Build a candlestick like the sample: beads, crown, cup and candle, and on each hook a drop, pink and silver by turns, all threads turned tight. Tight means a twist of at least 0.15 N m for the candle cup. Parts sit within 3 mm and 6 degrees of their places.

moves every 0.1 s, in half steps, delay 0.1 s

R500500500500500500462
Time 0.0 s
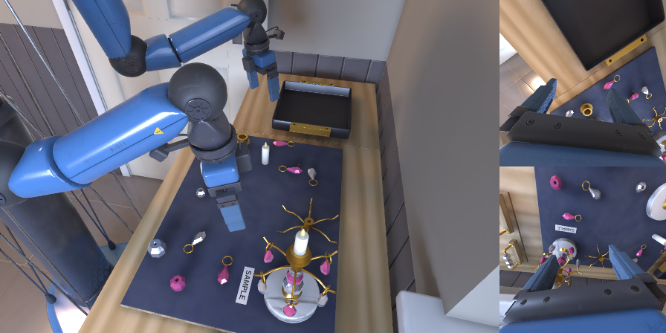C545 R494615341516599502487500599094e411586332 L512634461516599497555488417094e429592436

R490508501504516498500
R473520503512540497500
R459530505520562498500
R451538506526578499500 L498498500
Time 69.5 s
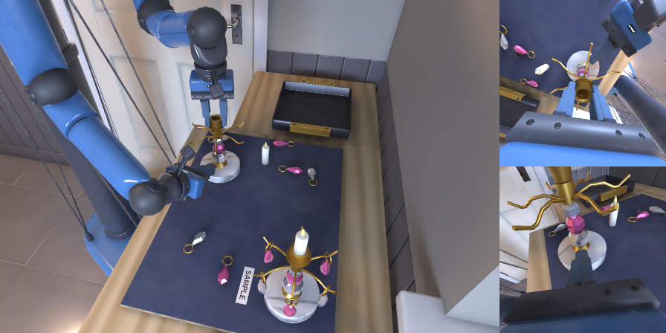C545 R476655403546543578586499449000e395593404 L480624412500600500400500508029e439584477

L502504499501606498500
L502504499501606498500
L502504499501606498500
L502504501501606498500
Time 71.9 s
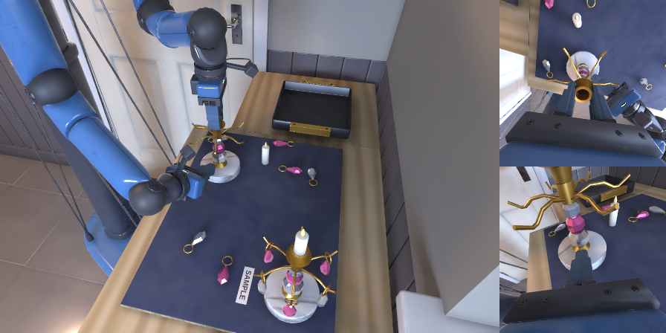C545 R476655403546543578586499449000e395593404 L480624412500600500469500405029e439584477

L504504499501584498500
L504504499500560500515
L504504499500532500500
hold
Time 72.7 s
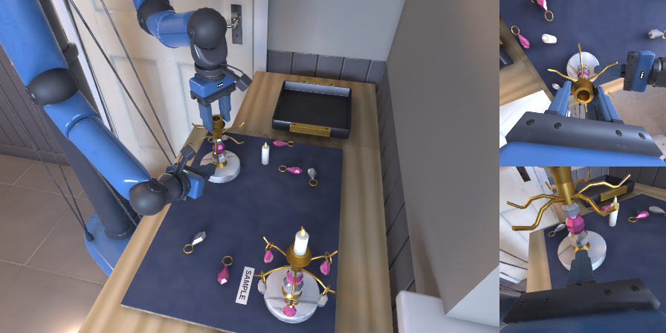C545 R476655403546543578586499449000e395593404 L481624412501600499428500430044e439585477

hold
L500502500500454500500
L500502500500410500500
L501502498500394500500
L502500499500394500500
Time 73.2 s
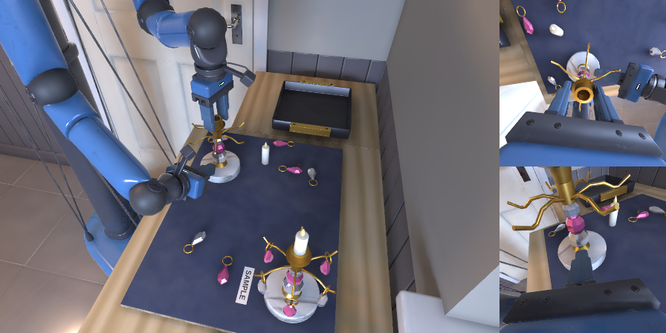C545 R476655403546543578586499449000e395593404 L481624412501600500464500407044e439585477

L502500499500394500500
L502500499500396500500
L501500498500396500500
L501500498498394499500
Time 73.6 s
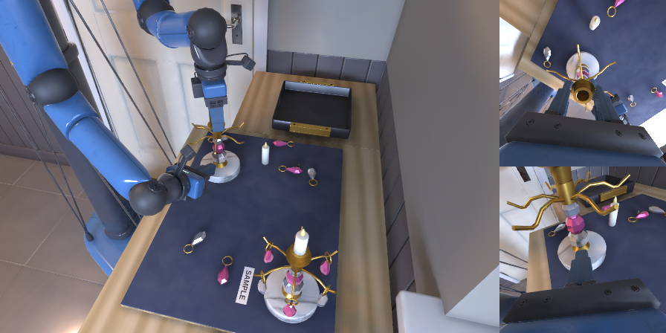C545 R476655403546543578586499449000e395593404 L481624412501600500541500409044e439584477

L500500500498394499500
L502500501499396502500
L502500499499396502500
L502500499500396500500
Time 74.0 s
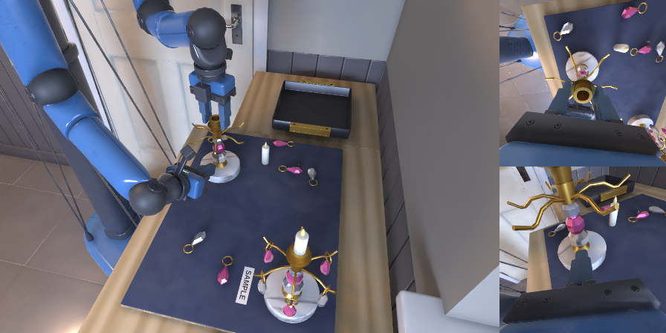C545 R476655403546543578586499449000e395593404 L481624412501600500590499457044e439585477

L501502498500396500500
L500500500500394500500
L500500500500394500500
L501500498498396499500
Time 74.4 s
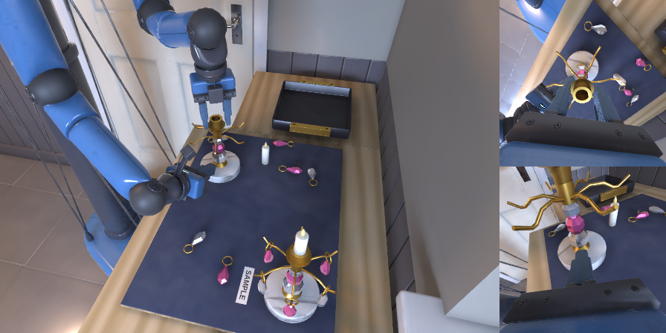C545 R476655403546543578586499449000e395593404 L481624412501600500590499543044e439584477

L502500499498396499500
L502500501499400502500
L502500501499418502500
L501502498500440500460
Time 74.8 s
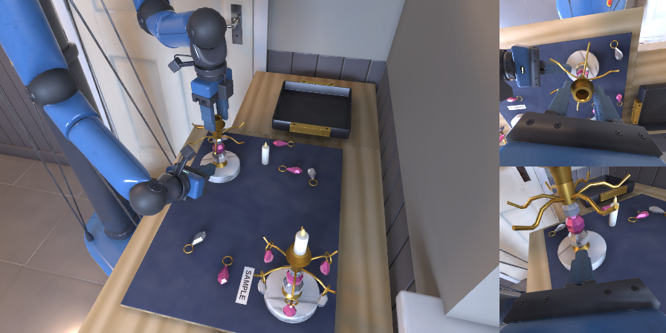C545 R476655403546543578586499449000e395593404 L481624412500600500536500593044e439584477

L501502498500468500460
L500500500500490500460
L502500501
hold
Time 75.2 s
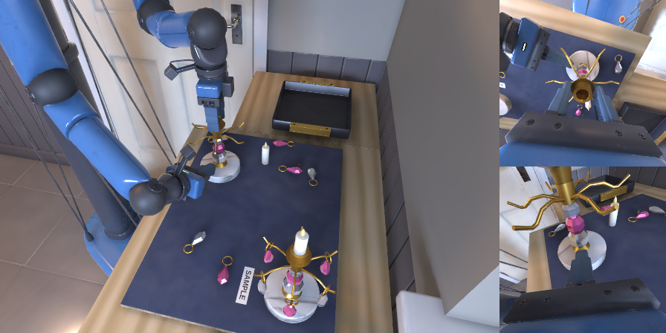C545 R476655403546543578586499449000e395593404 L481624412501600500516500599044e439584477

hold
hold
hold
L501500498500500500466
hold
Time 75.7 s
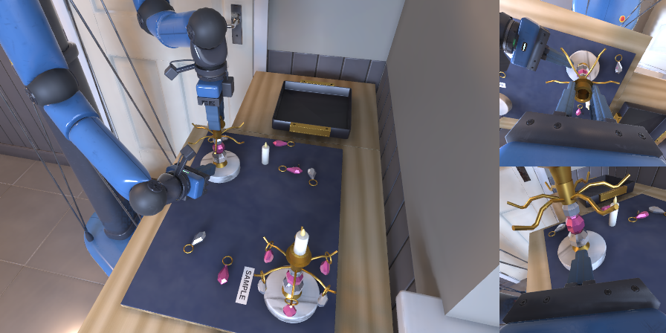C545 R476655403546543578586499449000e395593404 L481624412501600500516500599029e439584477

L500500500500506500500
L500500500500542500500
L500502500500580500500
L502502501500596500500
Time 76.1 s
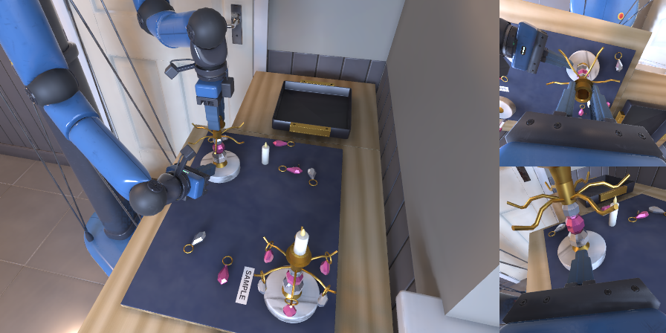C545 R476655403546543578586499449000e395593404 L481624412501600500537500593029e439584477

L502502501502598501500
L502504501502598501500
L501504502502598501500
L501504502502598499500
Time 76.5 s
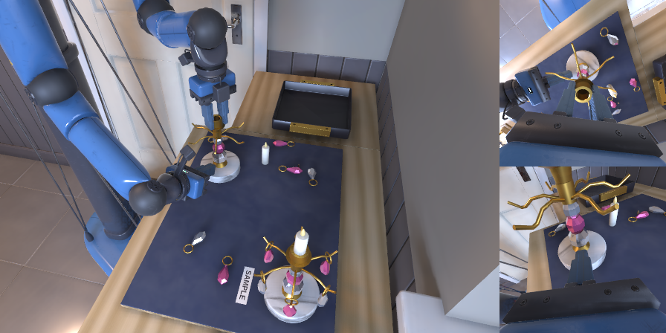C545 R476655403546543578586499449000e395593404 L481624411500600499590500543029e439584477

L501504502502600499500
L501504502502600499500
L503504503501598498500
L504504501501598498500
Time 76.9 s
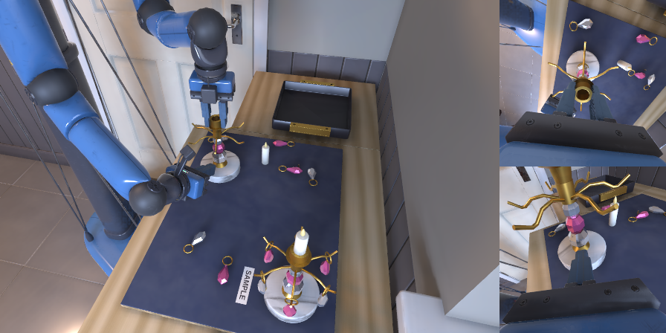C545 R476655403546543578586499449000e395593404 L480624411500600499595500470029e439584477

L504504501501598498500
L504504501501598498500
L504504501501596498500
L504504501501578498500
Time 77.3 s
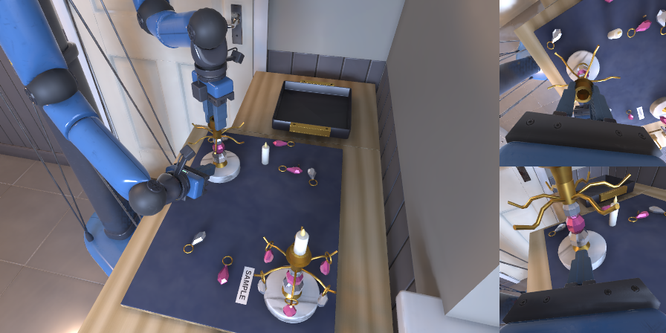C545 R476655403546543578586499449000e395593404 L480624412499600500550500413029e439584477

L504504501501556498500
L504504501501532498500
hold
hold
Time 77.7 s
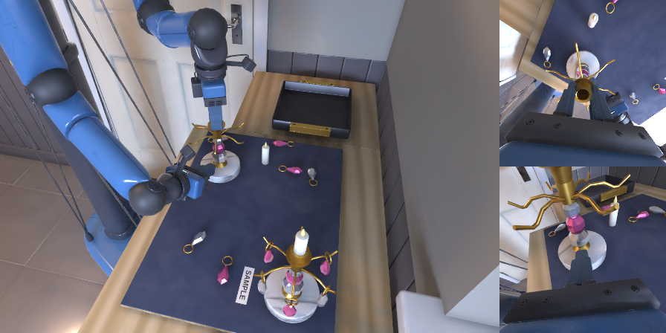C545 R476655403546543578586499449000e395593404 L480624412499600500517500402029e439584477

L504504501501528498500
L504504501501554498500
L504504499501554498500
L504504499501540498500
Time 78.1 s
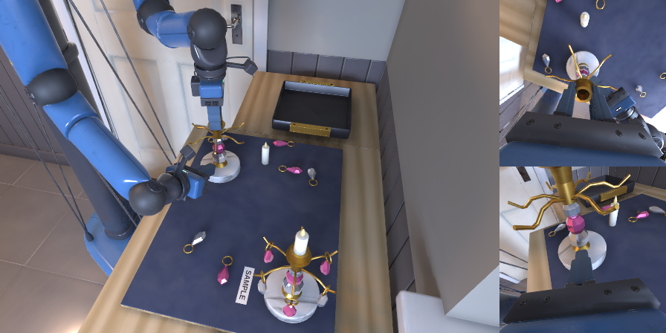C545 R476655403546543578586499449000e395593404 L480624412500600500493500400029e439584477

L504504499500522500500
L504504499500510500500
hold
hold
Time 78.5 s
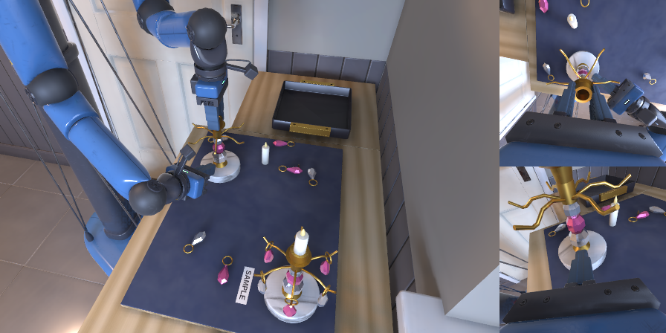C545 R476655403546543578586499449000e395593404 L480624412500600500480500402029e439584477

L504504499500530500500
L504504499500556500500
L504504499501556498500
L502504501500542500500
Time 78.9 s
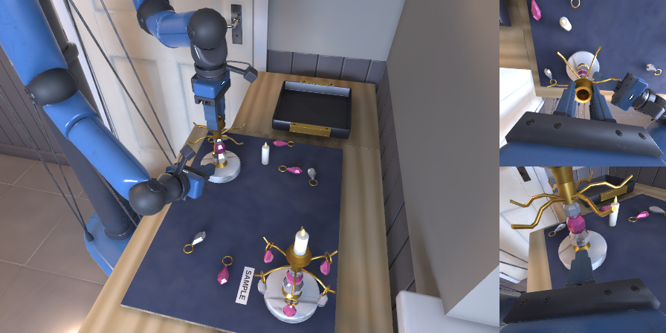C545 R476655403546543578586499449000e395593404 L481624412500600500457500410029e439584477

L499504502500524500500
hold
hold
L499504502500506500515
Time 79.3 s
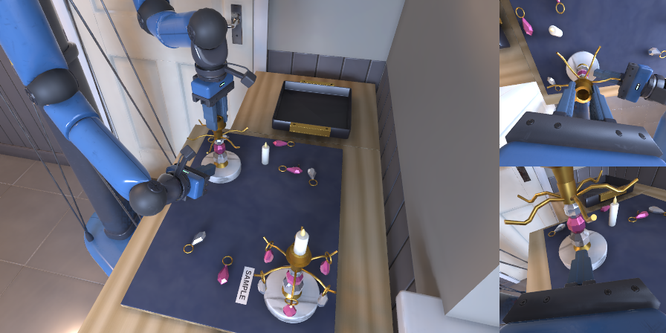C545 R476655403546543578586499449000e395593404 L481624411500600499445500416029e439584477

hold
hold
L501504502502502501500
L502502501502492501500
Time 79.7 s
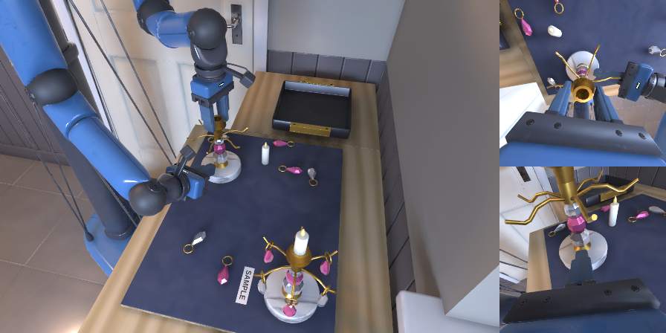C545 R476655403546543578586499449000e395593404 L481625412501600499443500418044e439584477

L502502501500456500500
L502500499498416499500
L502500501500396500500
L502498501500394500500
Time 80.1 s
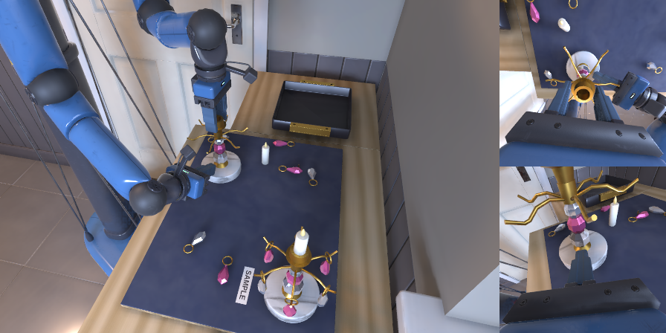C545 R476655403546543578586499449000e395593404 L481625412500600499483499401044e439585477

L501498502500394500500
L501500502500392500500
L502500501500394500500
L501500498499394502500
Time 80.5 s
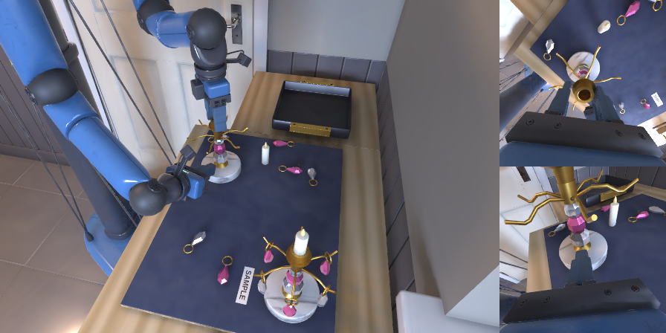C545 R476655403546543578586499449000e395593404 L481625412501600500560499420044e439585477

L501500498499394502500
L501500498500394500500
L501500498500394500500
L501500498500398500500
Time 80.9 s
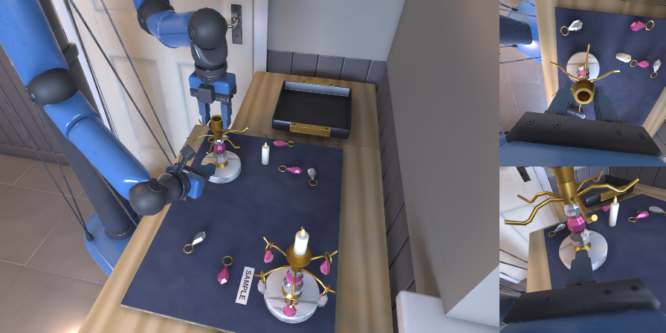C545 R476655403546543578586499449000e395593404 L481624412501600500599499487044e439584477

L502500501500416500500
L502500501500440500460
L502500501500468500460
L501500498500490500460
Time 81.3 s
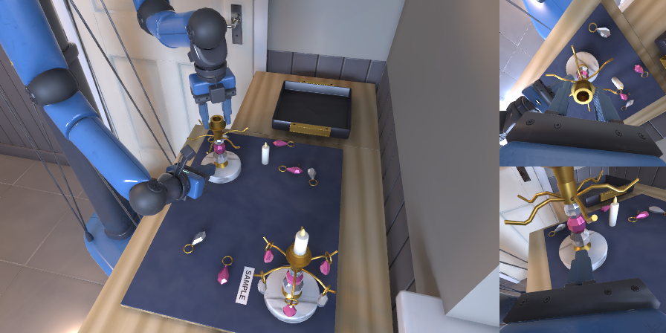C545 R476655403546543578586499449000e395593404 L481624412501600500591499542044e439584477

hold
L502500499500500500460
hold
L500500500500506500500
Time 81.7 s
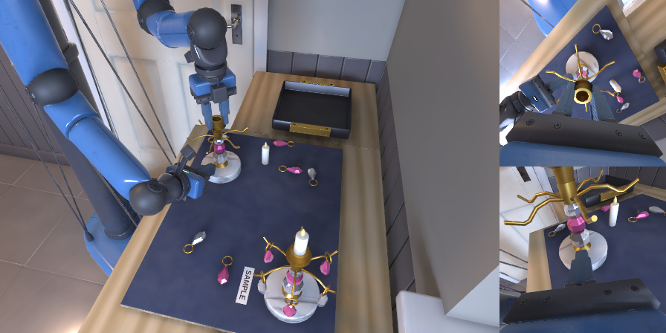C545 R476655403546543578586499449000e395593404 L481624412500600500590500543031e439584477

L501502498500528500500
L501502498500552500500
L501504498500552500500
L498504499500542500500
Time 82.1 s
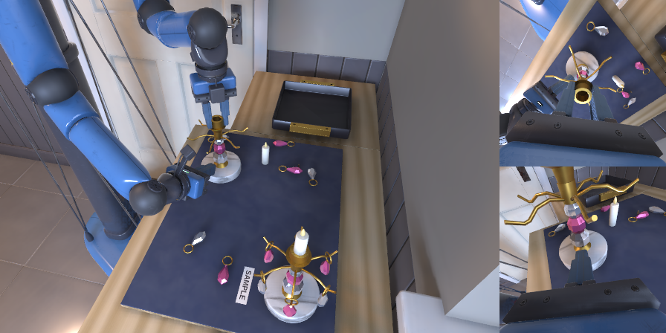C545 R476655403546543578586499449000e395593404 L481624412500600499598500520029e439584477

L498504499502552501500
L498504499502564501500
L499504502502556501500
L499504504502542501500
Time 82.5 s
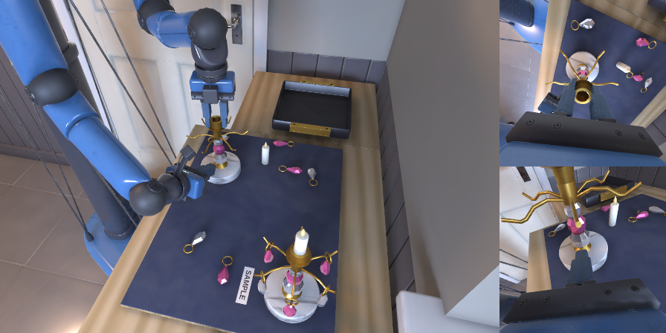C545 R476655403546543578586499449000e395593404 L481624411500600499599500488029e439584477

L501504504502526499500
hold
hold
L501504504500532500500
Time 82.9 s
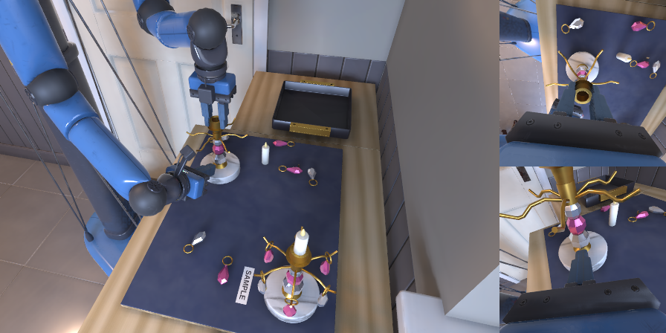C545 R476655403546543578586499449000e395593404 L481624411500600499595500470029e439584477

L501504504502558501500
L501504502502558499500
L501504502502542499500
L501504504502524499500
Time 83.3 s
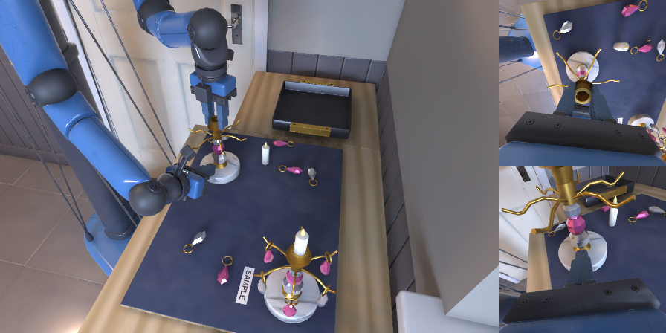C545 R476655403546543578586499449000e395593404 L481624411500600499581500441029e439584477

hold
hold
L501504504500534500500
L501504504502560499500
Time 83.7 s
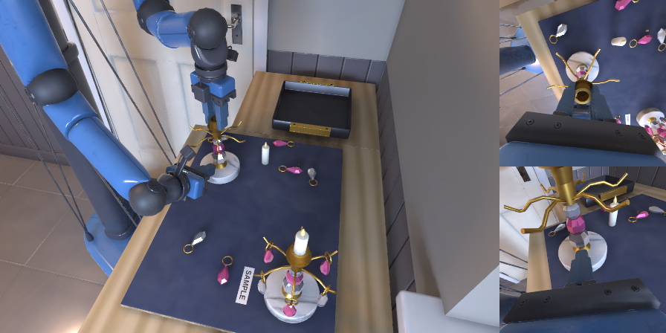C545 R476655403546543578586499449000e395593404 L481624411500600499576499435029e439584477

L501504502502558499500
L501504502501542498500
L501504502501524498500
hold
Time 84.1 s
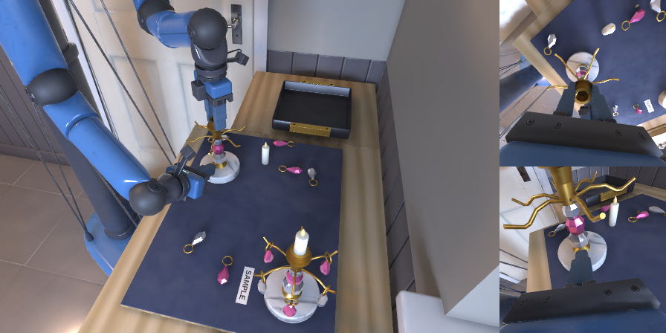C545 R476655403546543578586499449000e395593404 L481624411500600499549499413029e439584477

L501504502500506500500
hold
hold
L501504502500534500500
L501504502502560499500
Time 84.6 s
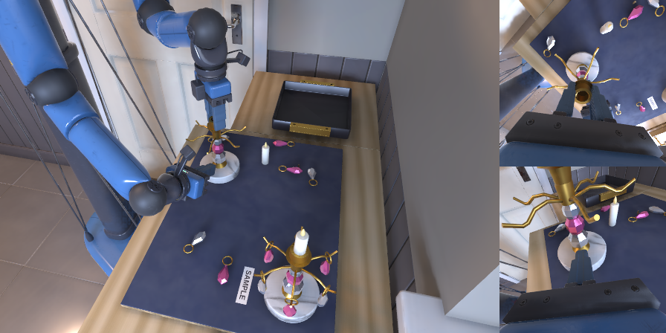C545 R476655403546543578586499449000e395593404 L481624411500600499541499409029e439584477

L501504502502558499500
L501504502501542498500
L501504502500524500500
hold
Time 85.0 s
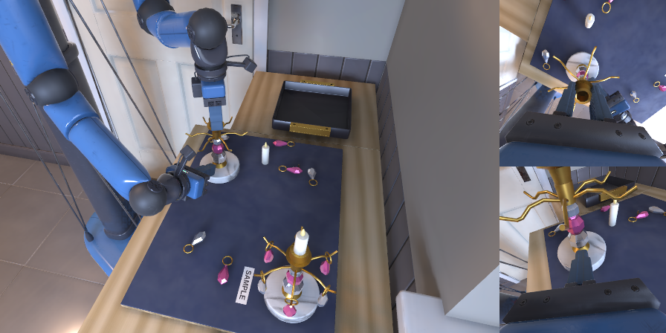C545 R476655403546543578586499449000e395593404 L481624411500600499512499401029e439584477

hold
L501504502502534499500
L501504502502560499500
L501504502500558500500
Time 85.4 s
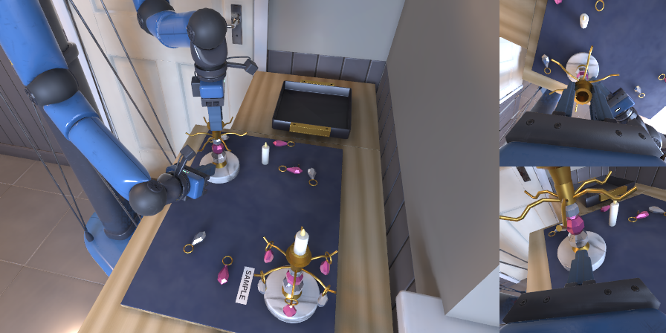C545 R476655403546543578586499449000e395593404 L481624411501600500492500400031e439584477

L499504504500544500500
L501502504500524500500
L503502505500510500500
hold
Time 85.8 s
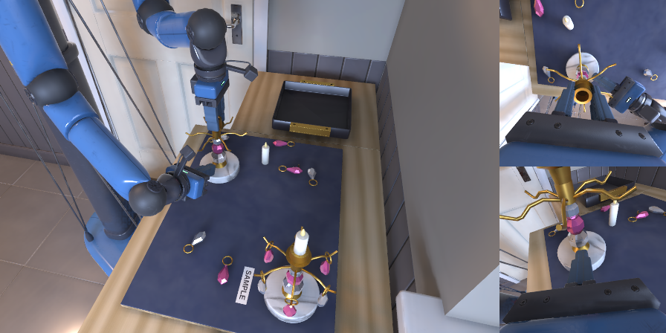C545 R476655403546543578586499449000e395593404 L480624411500600499473500404031e439584477

hold
R493492488 L503504503500502500517
R482478473 L508502502
R474472456 L528502497
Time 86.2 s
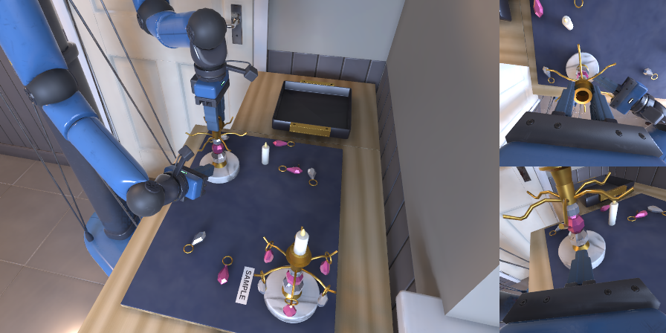C545 R474653400546543577586499449000e395593405 L481624411500600499472499404031e439584477

R468478442496496499500 L550502492502496499509
R472486435484484481500 L551504501508472500500
R479494437473470460540 L540504513512444501500
R489498447464460447540 L528502513505424497500
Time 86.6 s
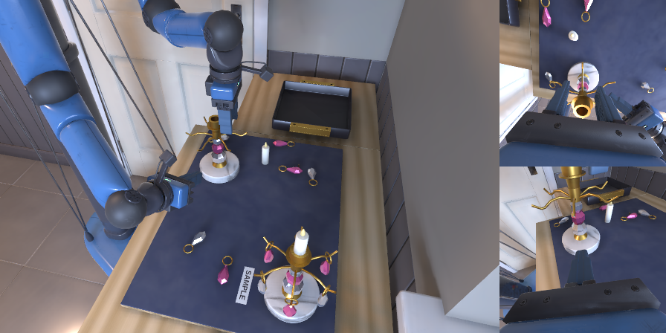C545 R468649387544545578590481460000e398593401 L490625412499600505493504400046e445581473

R497498462461456442540 L519500507492412492500
R501500471461454442540 L515498504484408492500
R503500474462454440527 L516496500479408494500
R507500475462452439500 L517498498476410496500
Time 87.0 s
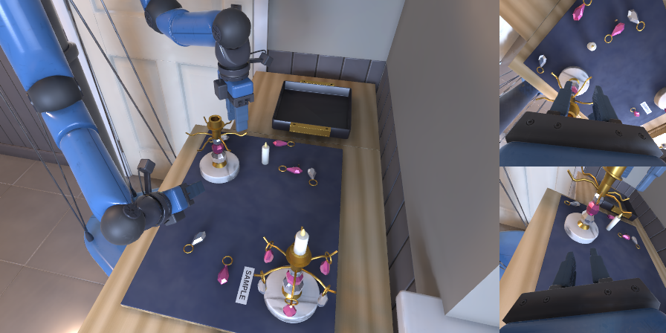C545 R468649379539549578577437502042e402592394 L495625413504600495558494419040e444583477

R507500475464452441500 L518500494475410500500
R507500475466450441500 L518502494474410504500
R505502472468450440500 L519500497473410507500
R505502474468450440500 L517502498474410512500
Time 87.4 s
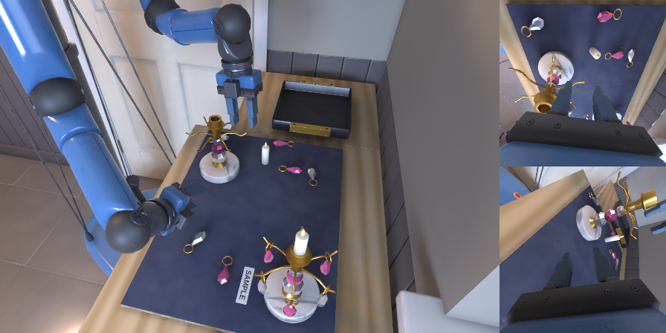C545 R470649374533553578534416542042e406591389 L499625412510598480596485475040e442585482

R505500474468448440500 L515502500474412514500
R507500475470448441500 L514504502475414518500
R507500475472448441500 L514506502476414521500
R507500475474446442500 L514510502477414525500
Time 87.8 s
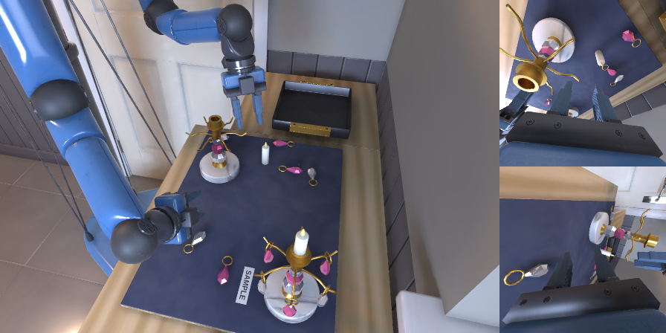C545 R471649368527557578476426563042e410589383 L502626412514594470591500542040e440587486

R505500474476444440500 L512512501476414527500
R505500474476444440500 L512514503480414528500
R505500472476446440500 L511516505482416530500
R507500473478444441500 L511516505479416532500
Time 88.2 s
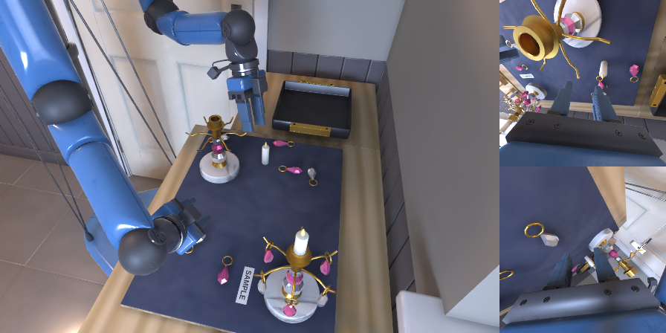C545 R472650363522559578429455554042e414587378 L504628412516593465552522582040e440588488

R505500474482444444500 L511516505479416532500
R503500480486454451500 L511514505481418532500
R502500484489464462500 L511514505481418534500
R503500490493480480500 L509514504480416536500
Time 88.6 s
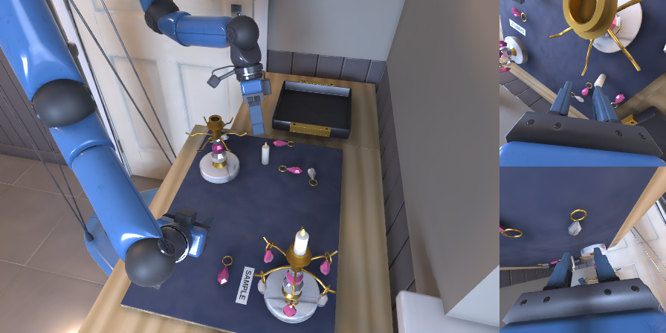C545 R473650357516561577403497522042e420583371 L507632413516591461479542588040e440588490

L509516504480418536500
L511516505480418536500
R499500502500500500500 L511514505480418536500
L511514505480418538500
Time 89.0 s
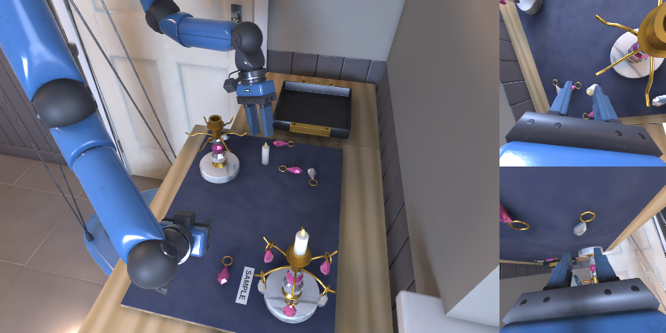C545 R473650357515562577402500520042e420583371 L509635414516589458427540556040e440589491

L509516504480420538500
L511516505480420538500
L511516505481422541500
L509512504483434535500
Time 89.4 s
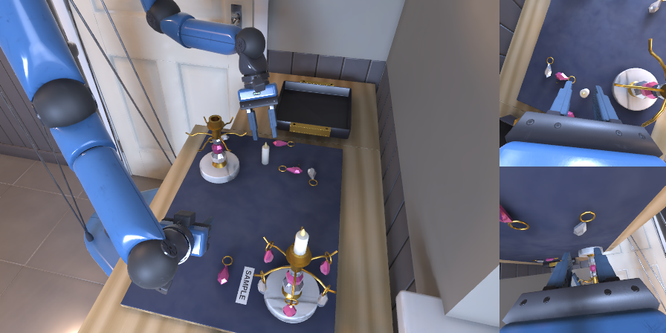C545 R473650357515562577402500520042e420583371 L512639415517587454401514490040e440589492

L508508502487450526500
L501506502492472514500
L500500500
hold
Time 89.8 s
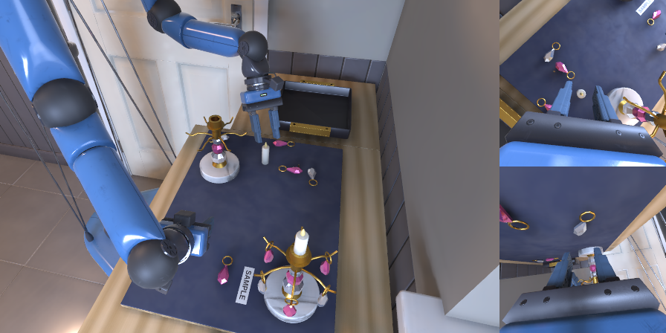C545 R473650357515562577402500520042e420583371 L513641416517586453406500466040e440589493

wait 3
R498498499
R498498501 L498498501
hold
hold
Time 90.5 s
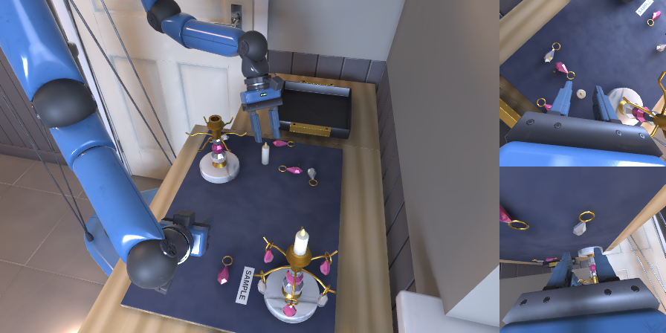C545 R473650357515562577402500520042e420583371 L513640416517586452406500467040e440589493

L500500500
hold
L500510500
L500530500
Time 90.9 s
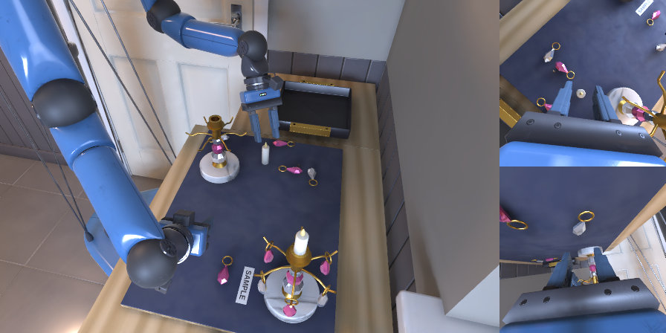C545 R473650357515562577402500520042e420583371 L513641416517586452406500467040e440589493

L499542502502500501500
L499546502
L498540499
L498530499
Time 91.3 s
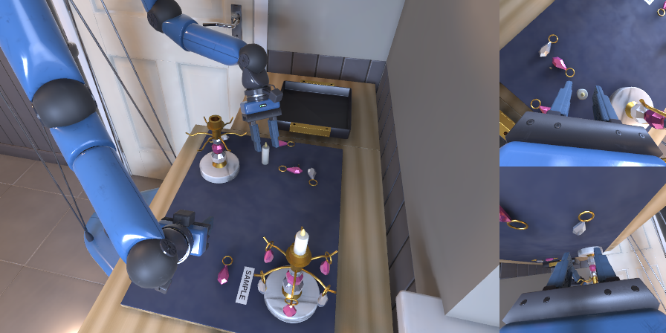C545 R473650357515562577402500520042e420583371 L513651416517587453406500467040e441589492

L499518502500498500460
hold
hold
hold
